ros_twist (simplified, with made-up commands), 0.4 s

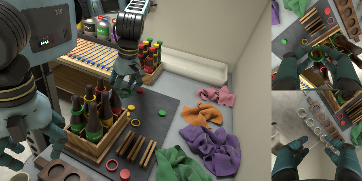R 429 -351 310, 0 0 -100, 64 77 0, 43, tips 19 -29 131, 19 30 131, -19 30 131, -19 -29 131. L 453 -31 262, 0 1 -100, -57 -82 -1, 21, tips 19 18 130, 19 -19 131, -19 -20 131, -19 19 131. Base. Camera 651 -456 608, -28 76 -59, 90 42 11

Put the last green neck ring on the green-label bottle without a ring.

right_twist: {linear: {x: 0.000, y: 0.000, z: 0.000}, angular: {x: 0.00, y: 0.00, z: 0.00}}
right_gripper: {position: 0.043}
right_thumb: {thumb_x: 0.000, thumb_y: 0.000, thumb_z: 0.000}
right_index: {index_x: 0.000, index_y: 0.000, index_z: 0.000}
right_middle: {middle_x: 0.000, middle_y: 0.000, middle_z: 0.000}
right_ring: {ring_x: 0.000, ring_y: 0.000, ring_z: 0.000}
left_twist: {linear: {x: -0.101, y: -0.158, z: 0.063}, angular: {x: 0.00, y: 0.01, z: -0.22}}
left_gripper: {position: 0.006}
left_thumb: {thumb_x: 0.000, thumb_y: 0.000, thumb_z: 0.000}
left_index: {index_x: 0.000, index_y: 0.000, index_z: 0.000}
left_middle: {middle_x: 0.000, middle_y: 0.000, middle_z: 0.000}
left_ring: {ring_x: 0.000, ring_y: 0.000, ring_z: 0.000}
cmd_vel: {linear: {x: 0.000, y: 0.000}, angular: {z: 0.000}}
